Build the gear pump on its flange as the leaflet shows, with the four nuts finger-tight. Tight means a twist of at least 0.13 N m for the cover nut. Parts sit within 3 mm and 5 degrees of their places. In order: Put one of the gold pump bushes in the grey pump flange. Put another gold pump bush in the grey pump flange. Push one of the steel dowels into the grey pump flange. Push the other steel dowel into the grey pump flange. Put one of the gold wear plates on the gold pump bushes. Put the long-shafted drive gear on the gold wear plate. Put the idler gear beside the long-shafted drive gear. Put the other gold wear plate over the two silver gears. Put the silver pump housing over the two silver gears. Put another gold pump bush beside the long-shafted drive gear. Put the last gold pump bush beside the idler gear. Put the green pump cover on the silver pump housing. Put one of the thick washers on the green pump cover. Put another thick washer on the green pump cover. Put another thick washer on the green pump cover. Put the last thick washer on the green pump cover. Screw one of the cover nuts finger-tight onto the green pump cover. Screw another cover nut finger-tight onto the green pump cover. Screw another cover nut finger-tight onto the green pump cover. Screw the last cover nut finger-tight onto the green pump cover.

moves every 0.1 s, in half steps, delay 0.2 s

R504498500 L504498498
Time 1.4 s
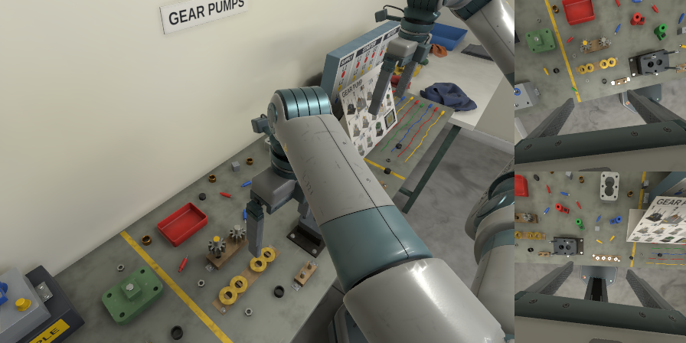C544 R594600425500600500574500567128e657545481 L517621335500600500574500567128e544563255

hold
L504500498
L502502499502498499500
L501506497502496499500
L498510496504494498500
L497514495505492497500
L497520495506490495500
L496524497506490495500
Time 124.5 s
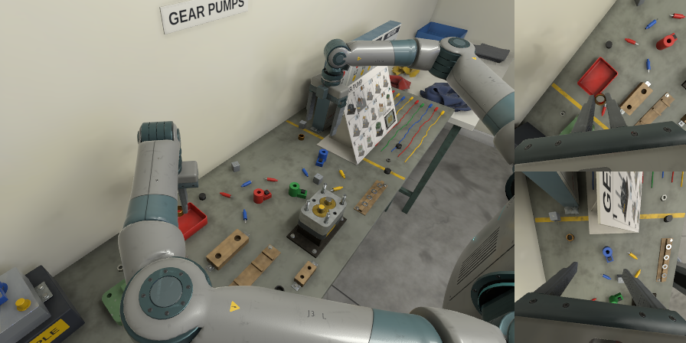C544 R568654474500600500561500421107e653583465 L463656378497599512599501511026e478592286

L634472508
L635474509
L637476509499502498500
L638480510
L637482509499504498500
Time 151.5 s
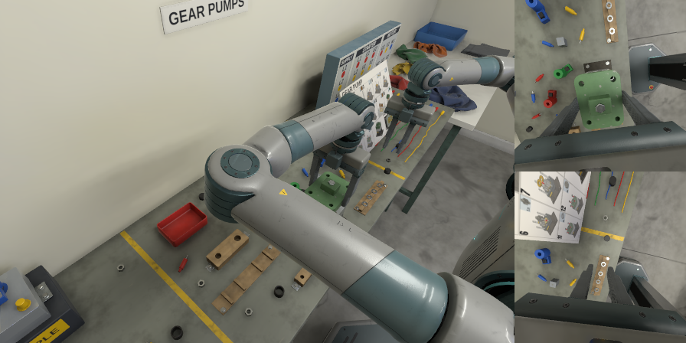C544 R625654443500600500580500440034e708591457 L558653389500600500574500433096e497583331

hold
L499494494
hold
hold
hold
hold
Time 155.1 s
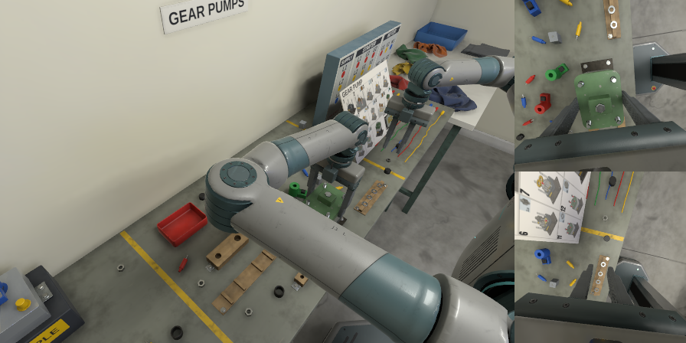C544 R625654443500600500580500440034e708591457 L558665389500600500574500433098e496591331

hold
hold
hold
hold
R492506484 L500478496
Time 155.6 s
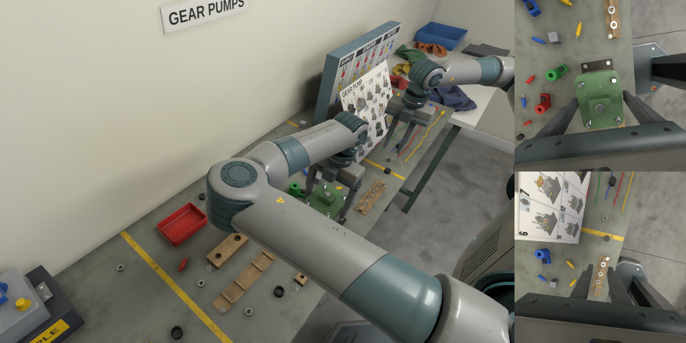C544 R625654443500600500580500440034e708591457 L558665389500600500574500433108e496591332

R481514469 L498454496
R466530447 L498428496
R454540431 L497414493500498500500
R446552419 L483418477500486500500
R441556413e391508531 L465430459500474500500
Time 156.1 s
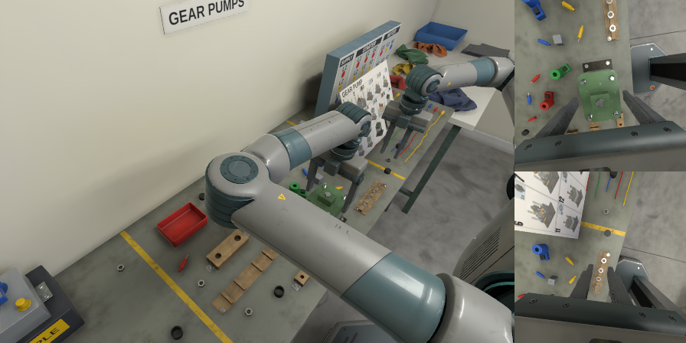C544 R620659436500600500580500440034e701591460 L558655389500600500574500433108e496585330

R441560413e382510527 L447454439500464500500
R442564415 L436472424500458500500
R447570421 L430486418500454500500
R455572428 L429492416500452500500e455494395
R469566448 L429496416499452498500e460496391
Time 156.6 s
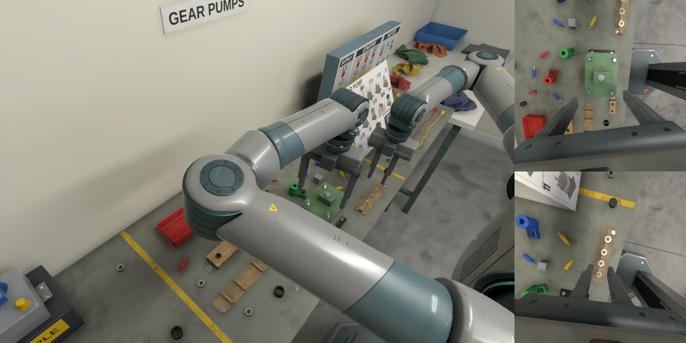C544 R607673419501600500580500440034e676594466 L547645377500600500589500454108e489578315

R484554470 L428500417499454498500
R494532487 L427500415500454500500
R497514495 L429502414498454501500
L429504414498454501500
L428508417498454501500
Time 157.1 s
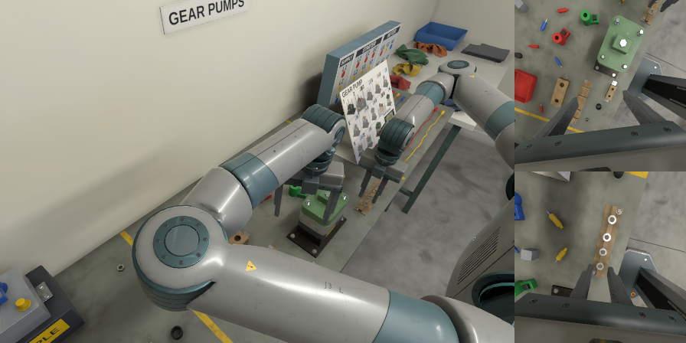C544 R603683412500600500580500440034e666601467 L531645359500600501599500488108e481579290

L428510417500454500500
R502498499 L428512417500452500500
L428512417500452500500e501516385
L430514418498454501500e505516389
L431518420498454501500e510520394
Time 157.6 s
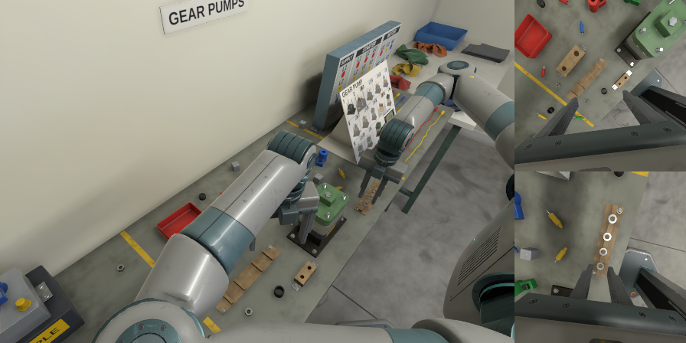C544 R603683412500600500580500440034e666601467 L513648339500600501596499527108e478583264

L436524424498456501500e513524405
L447528439498462501500
L462528456500472500500
L480520476500484500500
L493510490
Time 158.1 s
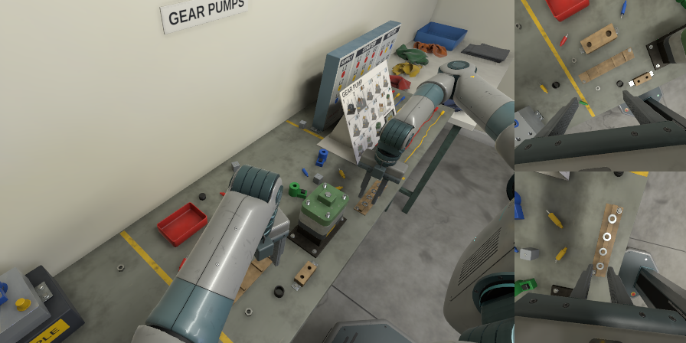C544 R603683412500600500580500440034e666601467 L502653327501600500586499552108e481587244

hold
hold
hold
hold
hold
hold
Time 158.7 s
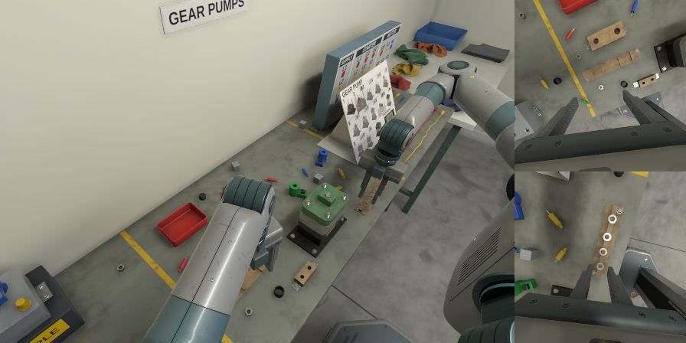C544 R603683412500600500580500440034e666601467 L501654325500600500584499554108e481588242

L503498501
R503500501 L505498502
hold
hold
R502498499 L502498499
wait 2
R502506499
R502514499
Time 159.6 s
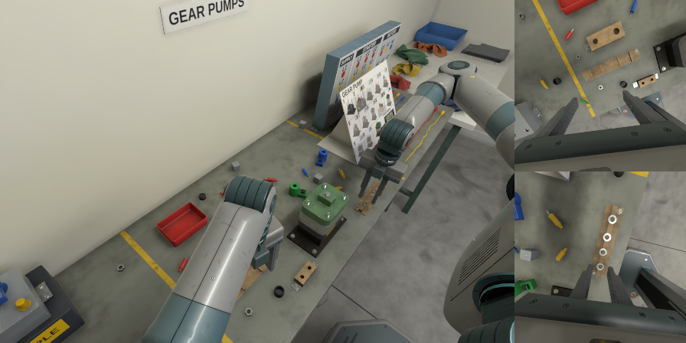C544 R603683412500600500580500440034e666601467 L501654326500600500584499554108e481588243

R503526496
R503534496
R503534496
R502526499e492514497
R502514499e495506498
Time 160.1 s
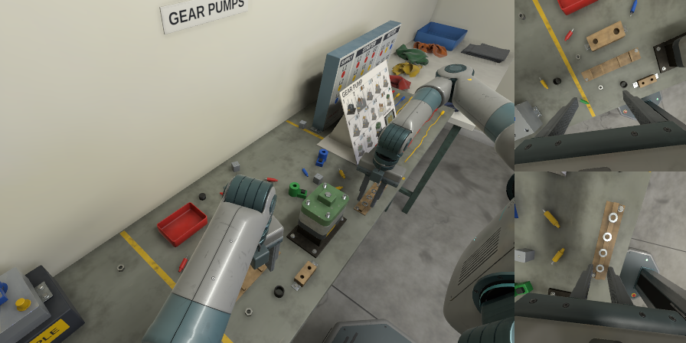C544 R603689412500600500580500440034e666605467 L501654326500600500584499554108e481588243

Re497502499
hold
hold
hold
R502500499500500500465
hold
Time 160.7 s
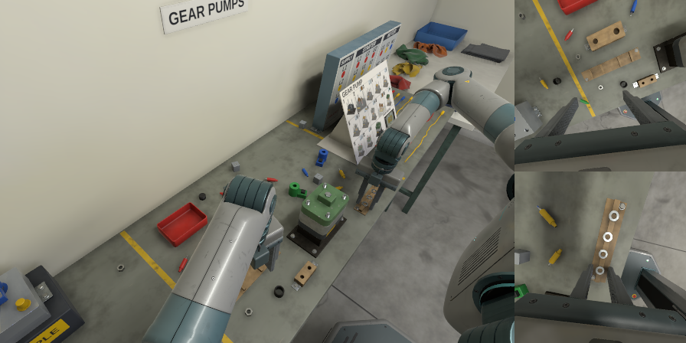C544 R603691412500600500580500440034e666606467 L501654326500600500584499554108e481588243

hold
hold
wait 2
R502478499
R502452499
R499420498
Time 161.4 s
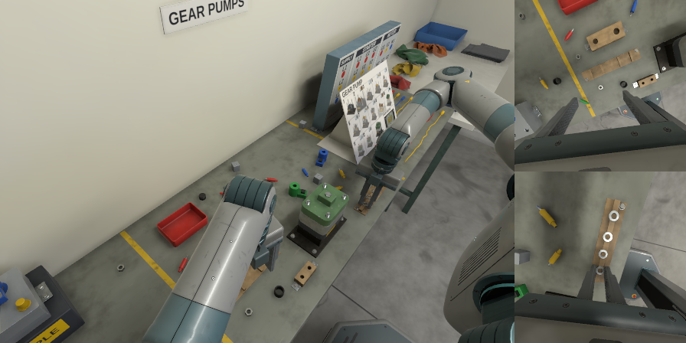C544 R603689412500600500580500440019e666605467 L501654326500600500584499554108e481588243

R496400495e496434500 Le499500503
R484384490
R468376484
R449380476
R434388467e419422487
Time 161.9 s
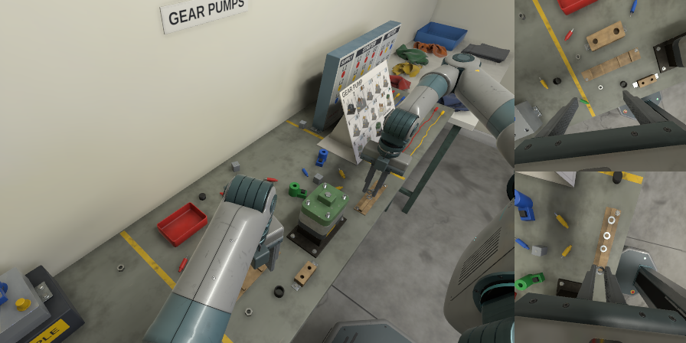C544 R601669411500600500580500440019e664592467 L501654326500600500584500554108e481588243

R420400461
R406410456
R397424451
R391436447
R386452445e377462454
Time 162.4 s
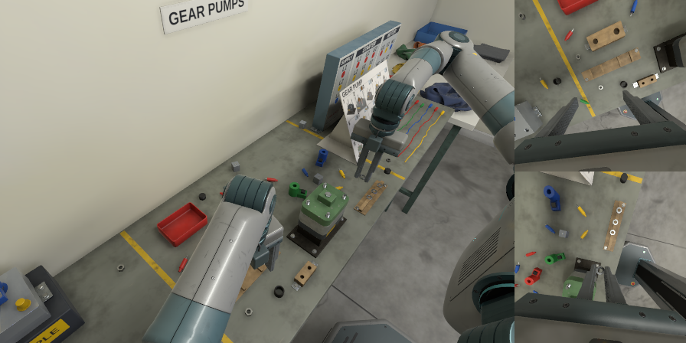C544 R582648403501600500580500440019e643577462 L501654326500600500584500554108e481588243

R381464444e379468449
R381480444
R381498444
R392530449
R412558458
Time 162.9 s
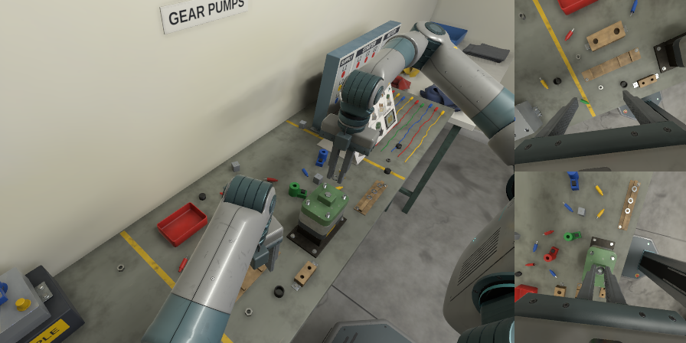C544 R557641391501600500580499440019e616571451 L501654326500600500584500554108e481588243

R446572475
R475568490
R497546499
hold
hold
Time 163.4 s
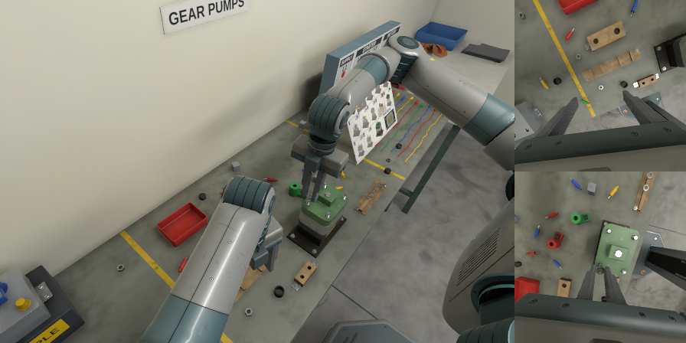C544 R544654385500600500580500440019e604579446 L501654326500600500584499554108e481588243

hold
hold
R503500501
hold
R504500503
hold
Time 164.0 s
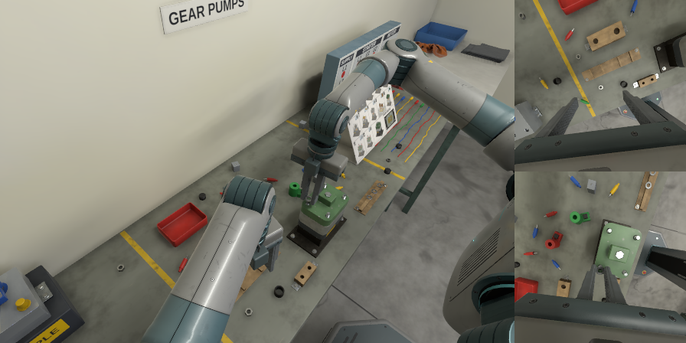C544 R544655385500600500580500440019e604579446 L501654326500600500584499554108e481588243

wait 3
R504502500
R504504500
R504508500
R503508501
R503510501
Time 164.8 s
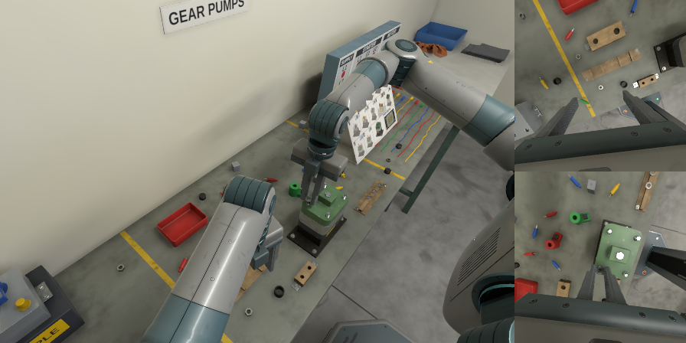C544 R544655386500600500580500440019e604580446 L501654326500600500584499554108e481588243

R502510499
R502510499
R502510499
R503510501
R504508500
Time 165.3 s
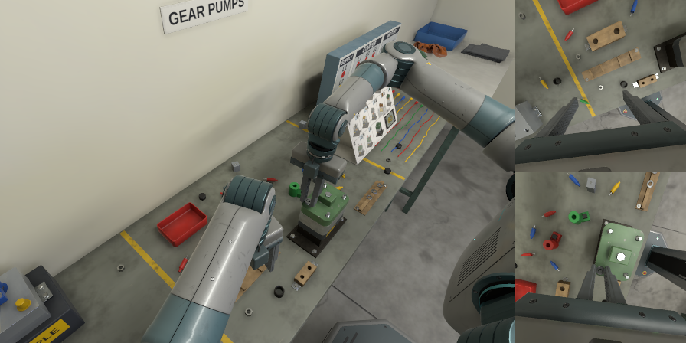C544 R544658386500600500580500440019e603582446 L501654326500600500584499554108e481588243

hold
hold
R504502500500500500510
hold
hold
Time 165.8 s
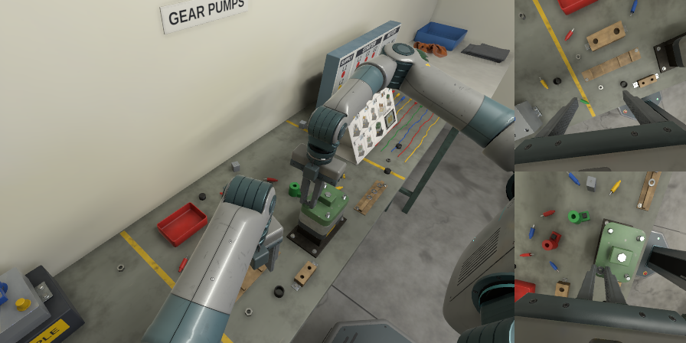C544 R544659386500600500580500440020e603582446 L501654326500600500584499554108e481588243

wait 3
R502480499500500500506e501482497
R503456501
R514430507
R534420515
R566434533
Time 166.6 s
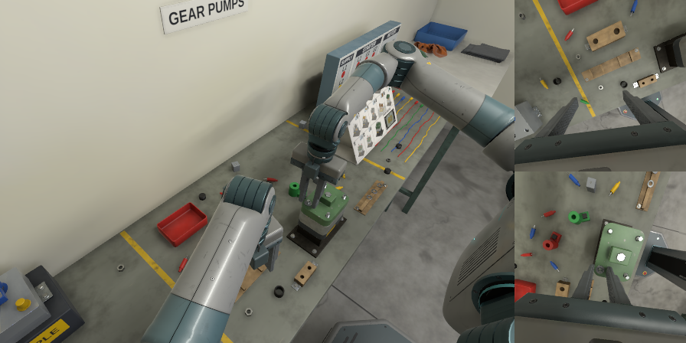C544 R544655386500600500580500440029e605578446 L501654326501600500584499554108e481588243

R596458550
R618484562
R626500565
R626510565e626514551
R625520563e632518546
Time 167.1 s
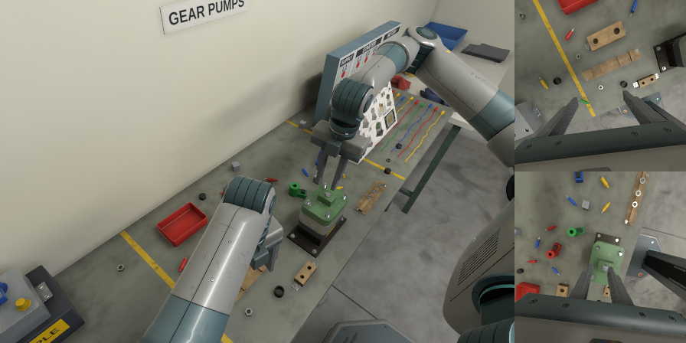C544 R561645395499600500580501440035e625574456 L501654326501600500584499554108e481588243

R624530561
R621540560
R616552558
R611564556
R602578552e627558511
